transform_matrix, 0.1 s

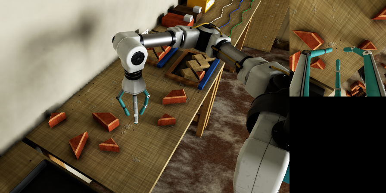R 510 -50 82, -1 2 -100, -97 -24 0, 46, tips 0 -29 200, 26 15 200, -25 15 199. Base. Camera 110 427 774, 43 -59 -69, -81 -59 0
matrix: 0.240 -0.971 -0.007 0.510 -0.971 -0.240 0.017 -0.050 -0.018 0.003 -1.000 0.082; gripper: 0.046; thumb: 0.000 -0.029 0.200; index: 0.026 0.015 0.200; middle: -0.025 0.015 0.199
base: 0.000 0.000 0.000

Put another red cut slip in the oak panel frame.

matrix: 0.120 -0.993 -0.002 0.519 -0.993 -0.120 0.011 0.016 -0.011 0.000 -1.000 0.081
